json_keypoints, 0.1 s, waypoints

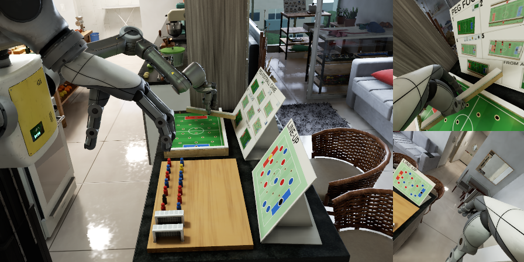R 519 -473 484, 0 0 -100, 100 0 0, 104, tips 9 -10 133, 25 112 135, 7 113 135, -11 113 131. L 672 456 123, 0 -1 -100, -46 -89 1, 9, tips 16 -38 134, 24 -63 135, 6 -62 134, -11 -43 71. Base. Camera 642 -943 730, -2 89 -45, 100 0 -5
{"right": {"points": [519.5, -473.6, 603.8, 457.5, -473.4, 483.9, 581.2, -473.4, 483.6], "thumb": [8.8, -10.0, 133.1], "index": [24.9, 112.2, 134.9], "middle": [6.5, 112.7, 135.3], "ring": [-11.4, 113.1, 131.3]}, "left": {"points": [672.5, 456.5, 242.8, 665.8, 442.8, 123.0, 678.9, 468.3, 122.7], "thumb": [16.5, -37.8, 134.1], "index": [24.5, -63.2, 135.1], "middle": [6.3, -62.4, 134.4], "ring": [-10.6, -43.1, 71.0]}, "base": [0.0, 0.0, 0.000]}

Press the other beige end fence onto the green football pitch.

{"right": {"points": [519.2, -473.8, 603.5, 457.2, -473.7, 483.5, 580.9, -473.7, 483.4]}, "left": {"points": [640.3, 554.7, 241.0, 637.5, 544.6, 121.1, 642.5, 564.0, 121.0], "thumb": [20.2, -55.9, 127.5], "index": [23.3, -54.4, 132.0], "middle": [6.3, -54.1, 130.7], "ring": [-10.6, -43.1, 71.1]}, "base": [-0.2, -0.6, 0.000]}
